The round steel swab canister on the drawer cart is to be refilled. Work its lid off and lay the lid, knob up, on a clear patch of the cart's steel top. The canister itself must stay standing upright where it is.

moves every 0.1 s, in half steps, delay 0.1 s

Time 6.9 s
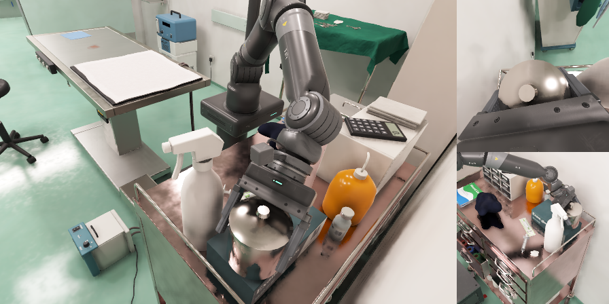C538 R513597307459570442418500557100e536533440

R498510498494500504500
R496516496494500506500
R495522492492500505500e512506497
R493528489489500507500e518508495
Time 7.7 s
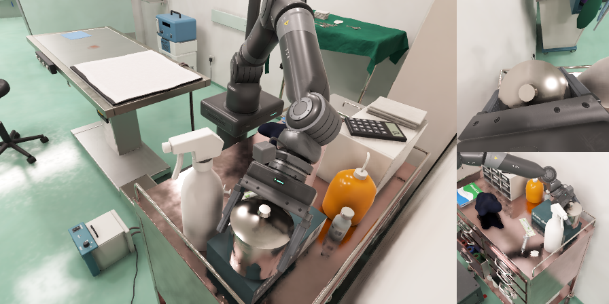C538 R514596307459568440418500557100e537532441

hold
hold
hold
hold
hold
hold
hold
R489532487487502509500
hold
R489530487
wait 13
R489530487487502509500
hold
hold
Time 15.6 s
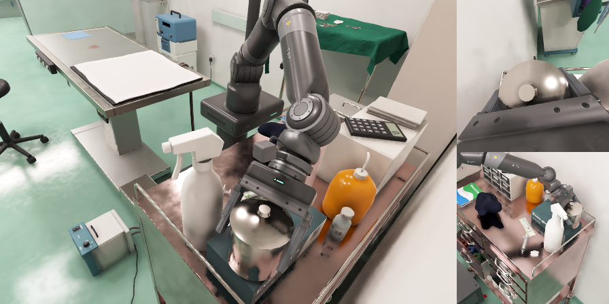C538 R513596307458566438418501557100e538532441

hold
R487530487
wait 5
R487530487487502511500
hold
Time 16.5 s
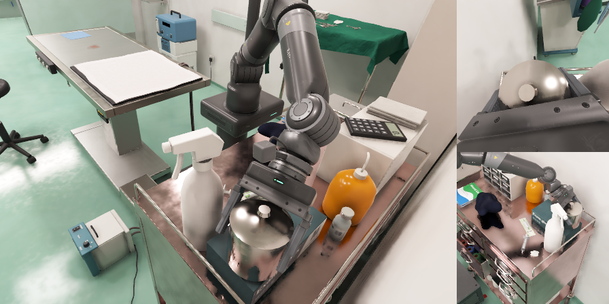C538 R513596307458566438418501557100e538532441

hold
hold
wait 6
R487532485
hold
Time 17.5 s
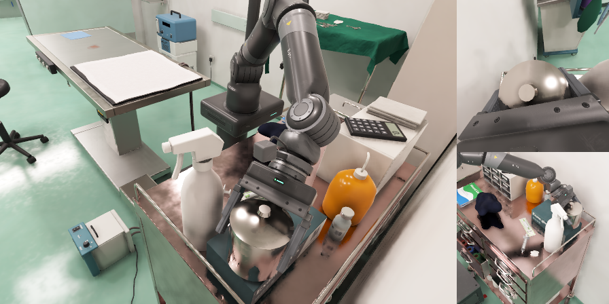C538 R513596306458566438417500556100e538532441

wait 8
R485530487
hold
hold
hold
hold
hold
hold
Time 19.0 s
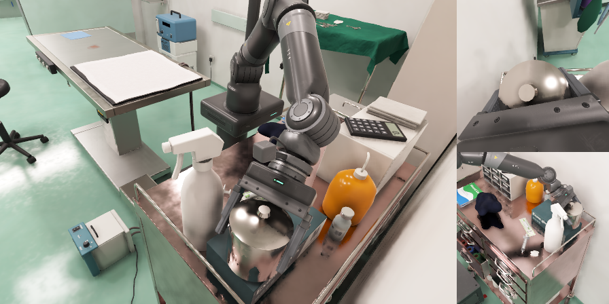C538 R513596306458566438418501557100e538532441

hold
hold
hold
R487532485
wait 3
R487532487487504511500
hold
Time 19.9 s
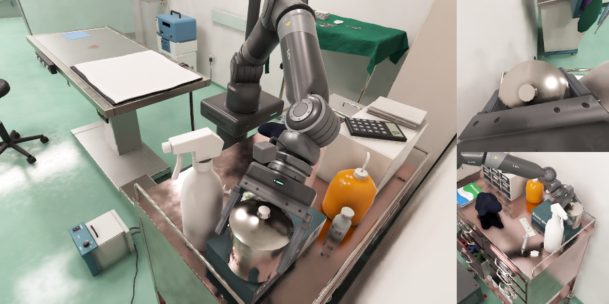C538 R513596306458566438417500556100e538532441

hold
R485532487
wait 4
R487532485
hold
hold
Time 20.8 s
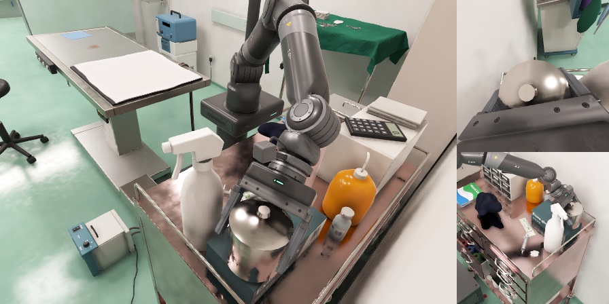C538 R513596306457566438418500557100e538533440

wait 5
R485532487
R485532487487502511500
hold
hold
R485532485
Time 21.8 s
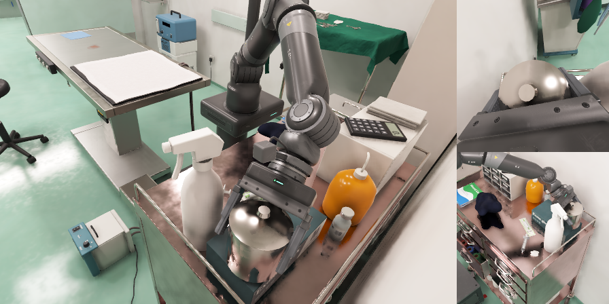C538 R513596306457565437418500557100e538532441

hold
hold
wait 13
R485532487487504511500
hold
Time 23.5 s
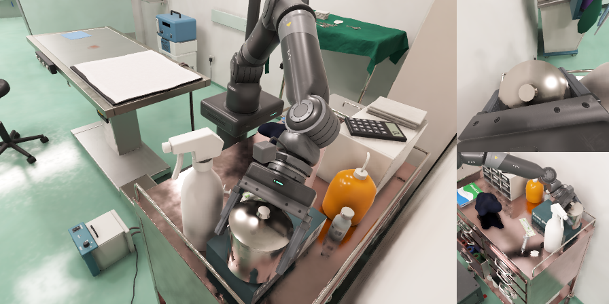C538 R513596306457565437418500557100e538533440

hold
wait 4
R485532485
hold
hold
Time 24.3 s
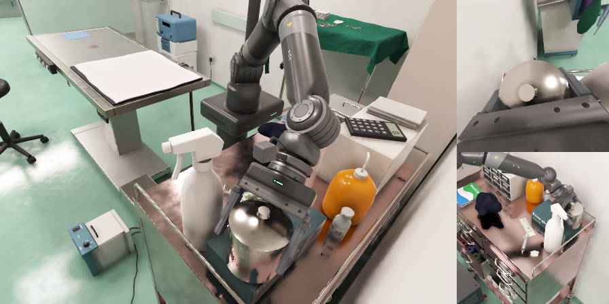C538 R513596306457565437418500557100e538533440

R485532487487502511500
hold
hold
R485532485
hold
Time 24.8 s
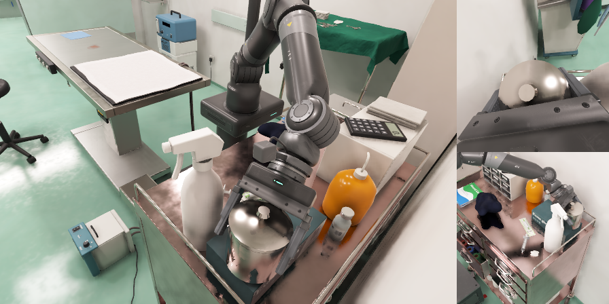C538 R513595306457564437418500557100e538533440

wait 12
R485530487
hold
hold
hold
hold
hold
hold
hold
hold
R485530487487502511500
hold
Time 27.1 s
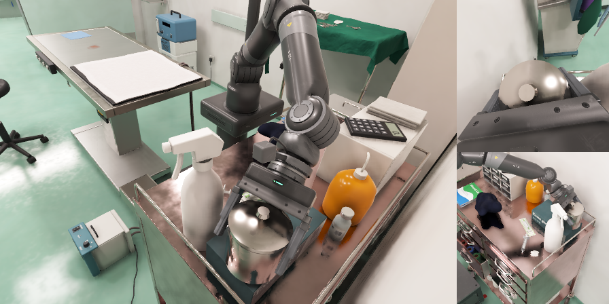C538 R513595305457564436418501557100e539533440

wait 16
R485530487
hold
hold
hold
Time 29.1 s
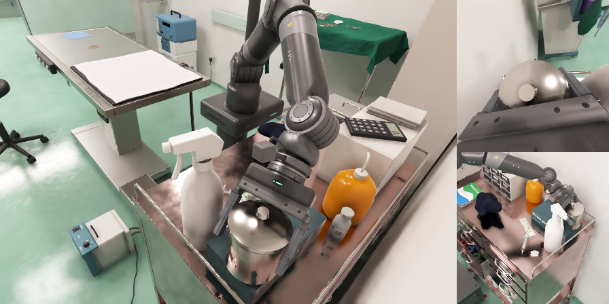C538 R512595305457564436418501557100e539533440

hold
hold
hold
hold
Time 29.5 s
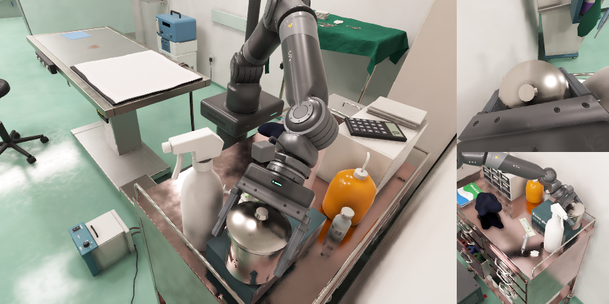C538 R512595304456562435418501557100e539533440

hold
hold
R492530495491502509500
R492526495
R492522493489502511500
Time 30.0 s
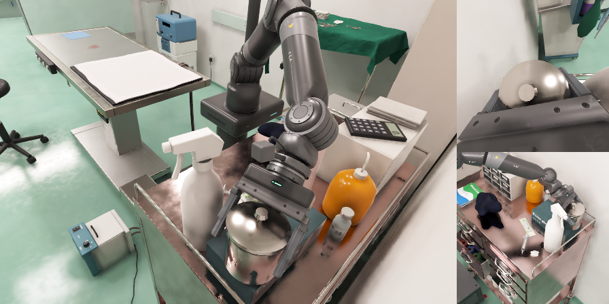C538 R512594304455561435418501557100e540533440

R492518493489500511500
R491516493489500511500
R491514493489502511500
R491512491489502511500
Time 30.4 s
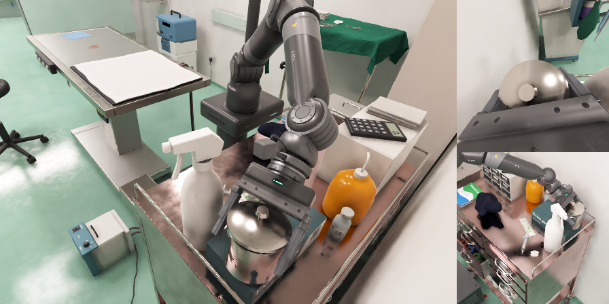C538 R512594304454559433418501557100e542533441

R491510491489500511500
R492510493489500509500
R494510496491500509500
R494510496491500509500
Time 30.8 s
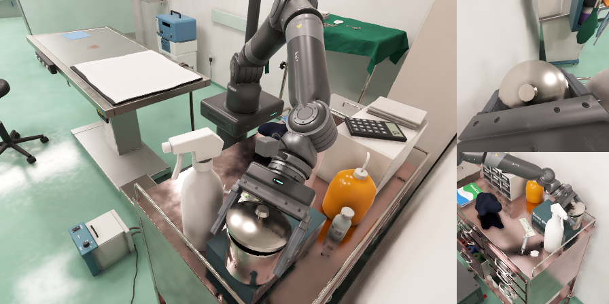C538 R511592304452555431418501557100e545533441

R494508496
hold
hold
R496512498496500506500
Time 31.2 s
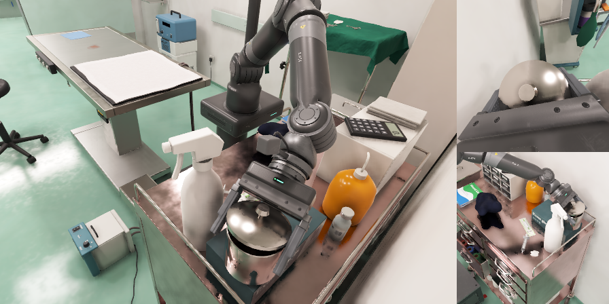C538 R511592303451552430418501557100e546533441

hold
hold
R496514498500500502500
R496516498504500498500
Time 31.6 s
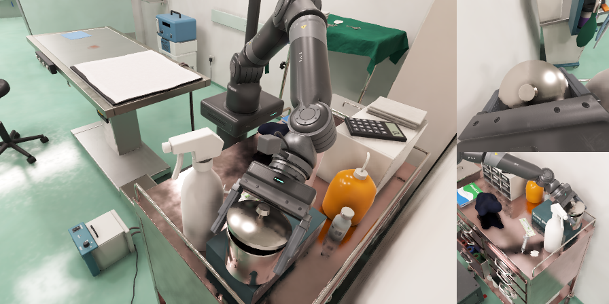C538 R511592304451552430418501557100e546533442

R496516498506500498500
R498514500506500498500
R500514500506500496500
R500512500506500496500
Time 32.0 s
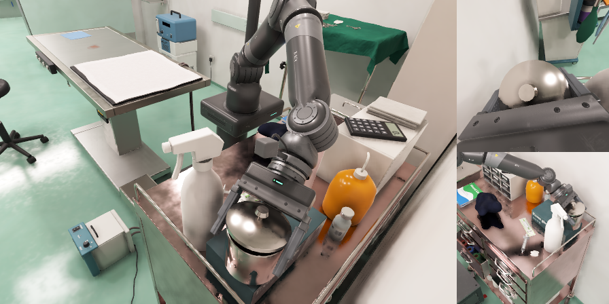C538 R511593304453558433418500557100e541533440

R500510502508500495500
R500508502508500495500
R502508502508500495500
R502506502507500492500
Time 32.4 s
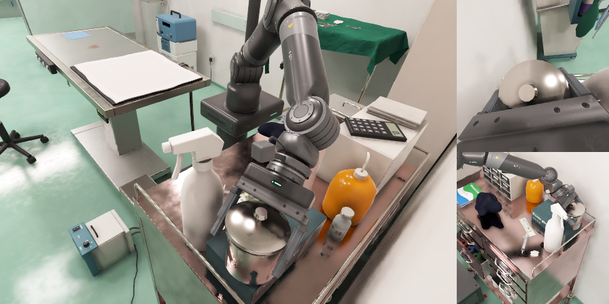C538 R511595304455564437418499557100e538534439

R502506502507500492500
R502506502509500493500
R502506502509500493500
R502504502508500495500
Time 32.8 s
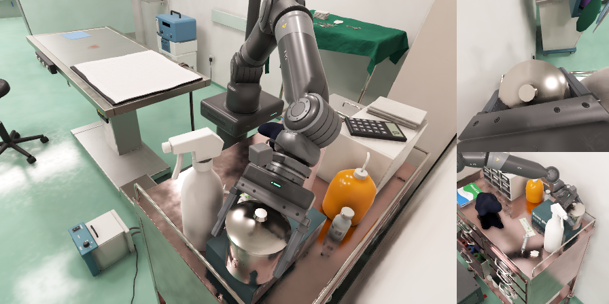C538 R512595305459570441418500557100e535535438

R502500502
R500496502
hold
R500496500498500500500
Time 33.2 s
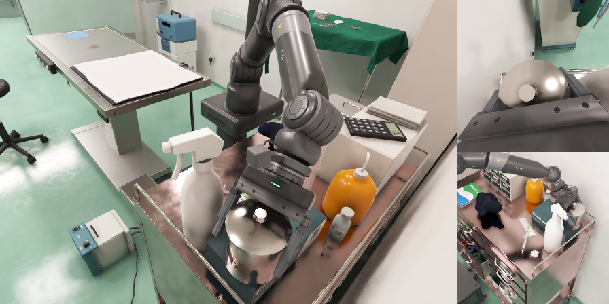C538 R512595305460572443418500557100e534535438

hold
hold
hold
hold
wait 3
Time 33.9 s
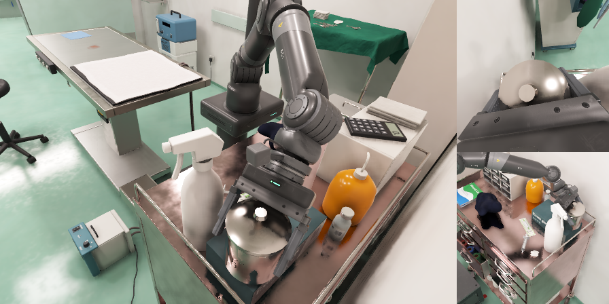C538 R512595305460571443418500557100e534535438

R500498500500500500510
hold
hold
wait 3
R500496502
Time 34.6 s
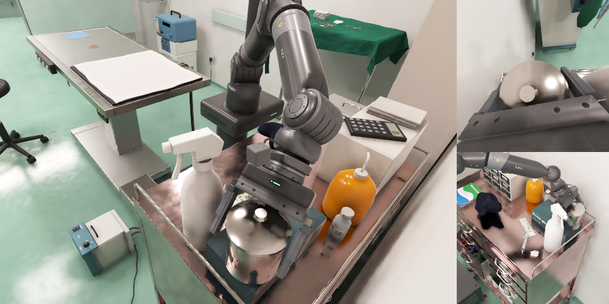C538 R512595305460571443418500557110e534535438

R502488502
R504476506502500500500
R507462511504500498500
R509452515506500494500
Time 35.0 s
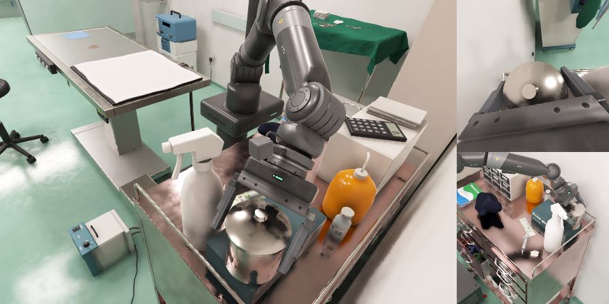C538 R513590306460572444418500557110e534533439

R513452519513500489500
R515462519517500489500
R509474515513500491500
R507486509508500495500
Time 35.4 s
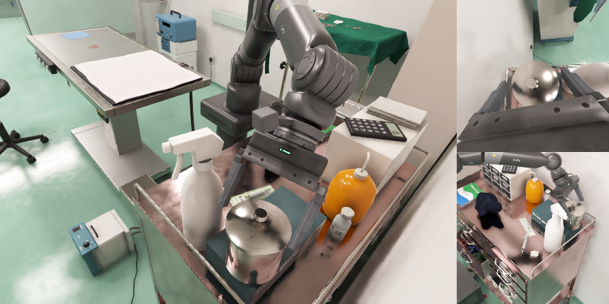C538 R515582310466580451418500557110e531532440

hold
hold
hold
R500500500500500500460
R500500500500500500460
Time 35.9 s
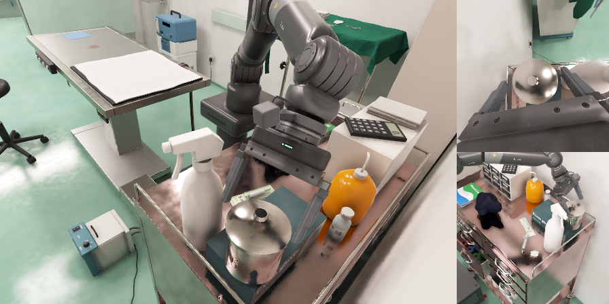C538 R516581310466581452418500557110e530533439

R500500500500500500460
R500500500500500500460
R500500500500500500460
R500498500500500500460
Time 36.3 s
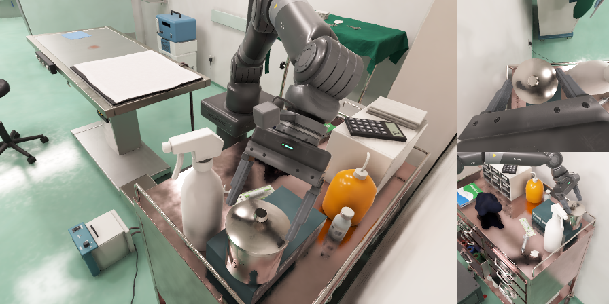C538 R516581310466581452418500557081e531533439

R500498500500500500460
R500500500500500500460
R500500500500500500460
R498500500500500500460
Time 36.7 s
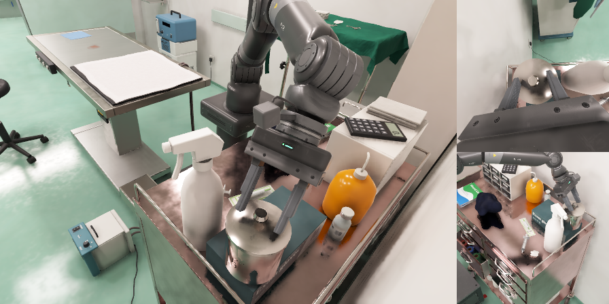C538 R516581310466581452418500557045e531533439

R498500500500500500460
R500500500500500500464
hold
hold
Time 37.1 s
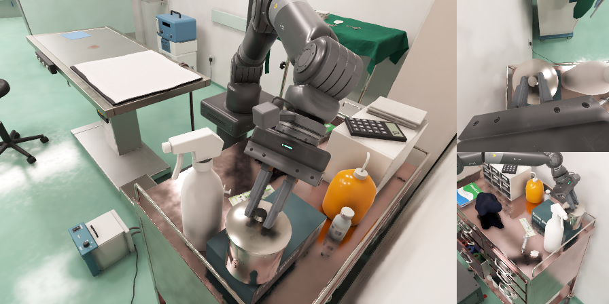C538 R515581310466581452418500557020e530533439

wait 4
R500494500
R500488500
R500480500
R500476500
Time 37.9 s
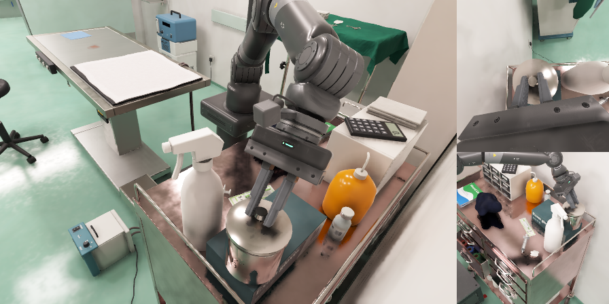C538 R516580310466581452418500557020e530533439

R500476500
R498484500
R500492500
hold
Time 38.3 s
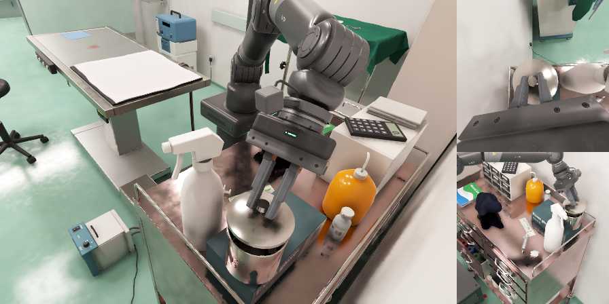C538 R515576310466581452418500557020e530533439

hold
hold
R505496508
R512494521
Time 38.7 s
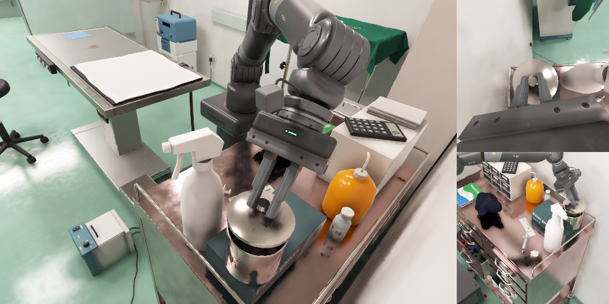C538 R516576311466581452418500557020e531533440

R523490542
R527488560e505438561
R526488574500496500500
R516492579500490500500
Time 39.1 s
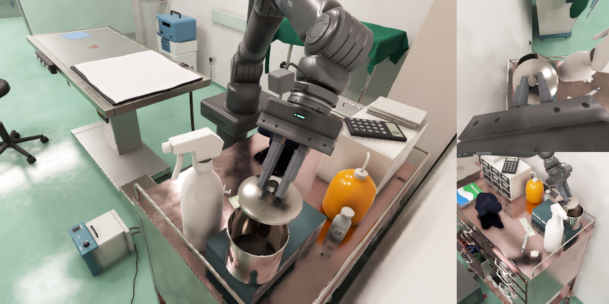C538 R520574320466581452418500557020e532525447

R508496573500480500500
R501500564502470500500
R492504570502466498500
R490504581500464498500
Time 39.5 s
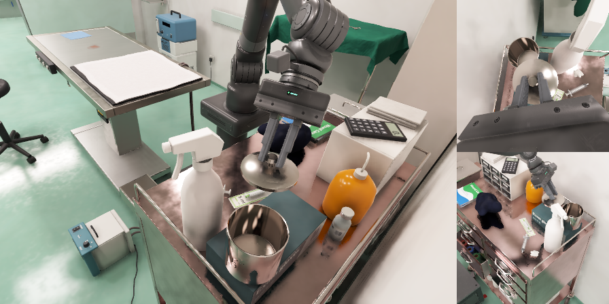C538 R521574337477581446408500539020e527509468

R485506587500464500500
R485508589502464500500
R485508589502466500500
R485506589500466500500
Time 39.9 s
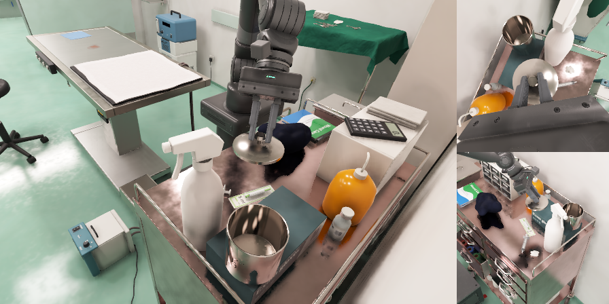C538 R518575356491581442401500514020e522501488

R485508585500464500500
R486512579502464500500
R491520569502464500500
R493528560502466500500
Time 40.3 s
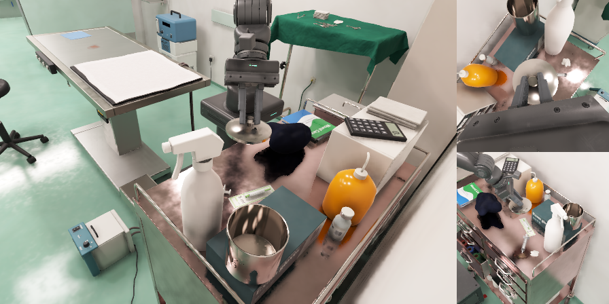C538 R515578373507581441401500489020e521497503

R492548556500476500500
R490570553500488500500
R493588542
R496596526
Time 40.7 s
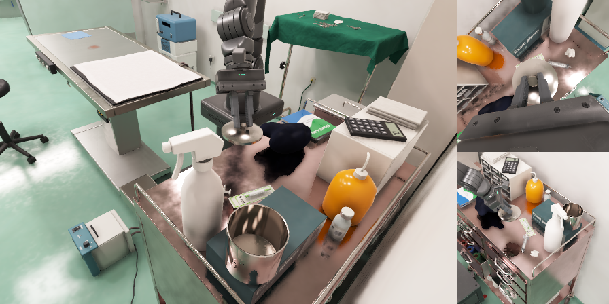C538 R513591384513581442403500478020e521497506

R499598516
R499594512
R499580508e465510459
R498562504
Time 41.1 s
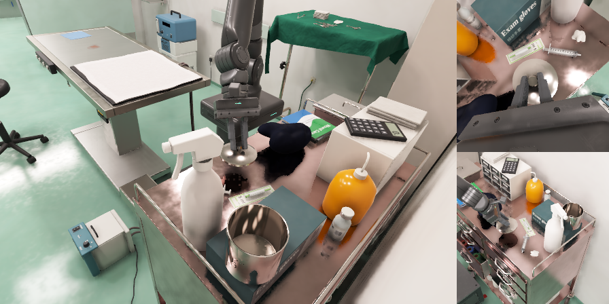C538 R513611386513581443403500478020e516499497

R498542502
R502528502
R500514502
R500504500
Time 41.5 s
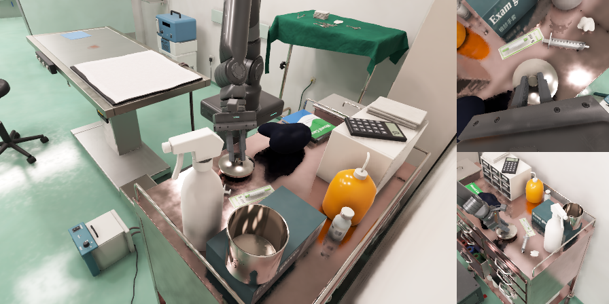C538 R513618387513581443403500478020e511500493

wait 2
R500500500
R500504500
R500508500
R500508500
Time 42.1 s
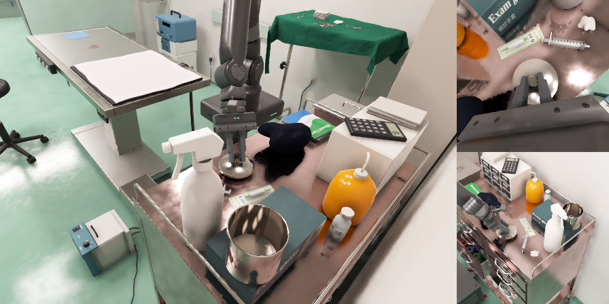C538 R513619386513581443402500478020e510500492

R500508500
R500506500
R500500500
hold
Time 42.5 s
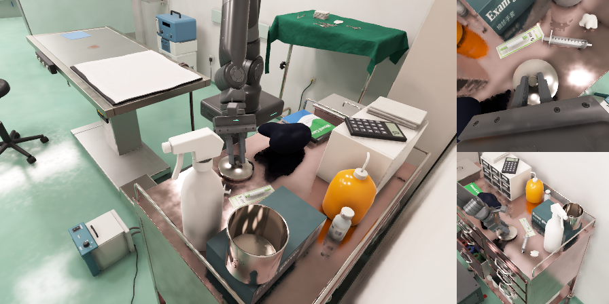C538 R513620386513581443403500478020e510501492

hold
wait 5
R500502500500500500522
hold
hold
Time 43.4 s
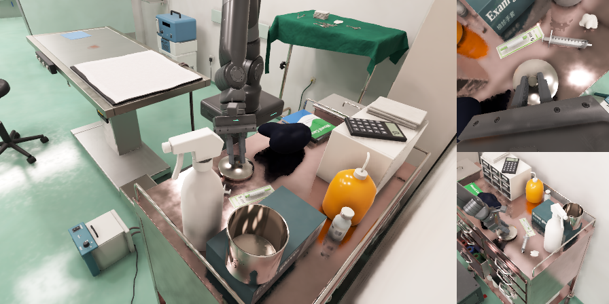C538 R513620386513581443403500478020e510501492

hold
hold
hold
hold
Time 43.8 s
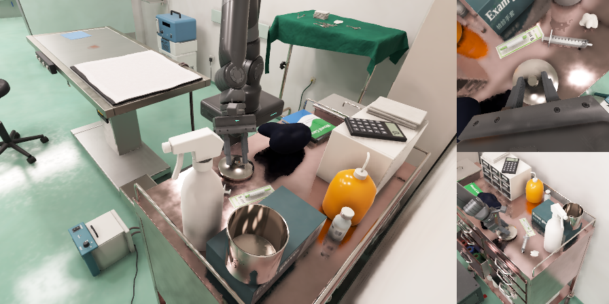C538 R513620386513581443403500478042e509501491

hold
R500498500500500500504
R500490502
R500478504500500500517
R497456508
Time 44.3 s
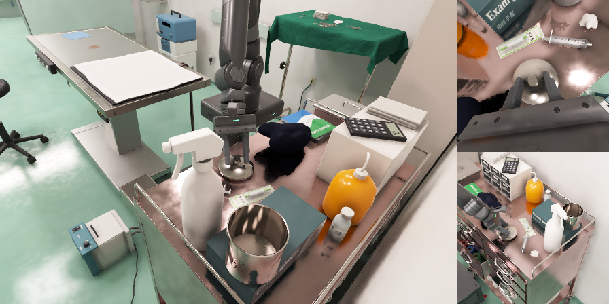C538 R513619387513581443403500478042e510501492

R497438512500500500525
R497420518
R494410522500500500514
R494414524
